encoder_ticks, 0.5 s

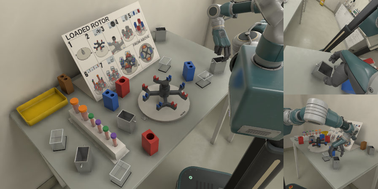R joints 71 126 -95 107 118 -97 -143, 89 -497 884, -1 0 -100, -48 88 0, 56, tips 15 11 124, 24 83 125, 6 83 125, -10 40 66, -21 39 60. Torso joints 641. Base. Camera 263 551 1583, 17 -69 -71, -97 -23 -1
2853,3485,973,3260,3394,941,421,56,15,11,124,24,83,125,6,83,125,-10,40,66,-21,39,60,641,0,0,2048

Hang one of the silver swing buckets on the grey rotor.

2857,3460,915,3247,3379,995,408,41,15,18,124,24,73,125,6,73,125,-10,40,66,-21,39,60,641,0,0,2048
